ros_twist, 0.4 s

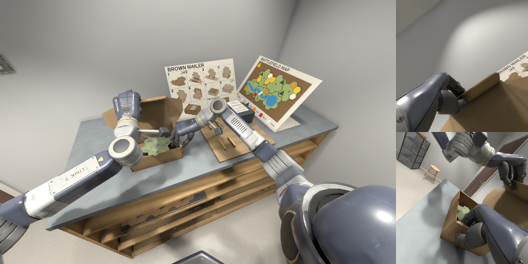R 536 -93 907, 3 34 -94, 9 94 34, 6, tips 15 33 124, 21 53 125, 3 55 125, -13 57 122, -27 64 109. L 635 29 1095, 90 -9 -43, -43 5 -90, 0, tips 15 -39 124, 22 -52 126, 4 -52 124, -13 -51 122, -27 -50 109. Base. Head -19 43. Camera 110 -28 1379, 69 -24 -68, -33 -94 0

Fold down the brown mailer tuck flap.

right_twist: {linear: {x: 0.000, y: 0.000, z: 0.000}, angular: {x: 0.00, y: 0.00, z: 0.00}}
right_gripper: {position: 0.000}
right_thumb: {thumb_x: 0.000, thumb_y: 0.000, thumb_z: 0.000}
right_index: {index_x: 0.000, index_y: 0.000, index_z: 0.000}
right_middle: {middle_x: 0.000, middle_y: 0.000, middle_z: 0.000}
right_ring: {ring_x: 0.000, ring_y: 0.000, ring_z: 0.000}
right_little: {little_x: 0.000, little_y: 0.000, little_z: 0.000}
left_twist: {linear: {x: 0.003, y: -0.002, z: -0.058}, angular: {x: -0.07, y: -0.62, z: 0.01}}
left_gripper: {position: 0.000}
left_thumb: {thumb_x: 0.000, thumb_y: 0.000, thumb_z: 0.000}
left_index: {index_x: 0.000, index_y: 0.000, index_z: 0.000}
left_middle: {middle_x: 0.000, middle_y: 0.000, middle_z: 0.000}
left_ring: {ring_x: 0.000, ring_y: 0.000, ring_z: 0.000}
left_little: {little_x: 0.000, little_y: 0.000, little_z: 0.000}
cmd_vel: {linear: {x: 0.000, y: 0.000}, angular: {z: 0.000}}
head: {pan: 0.00, tilt: 0.00}
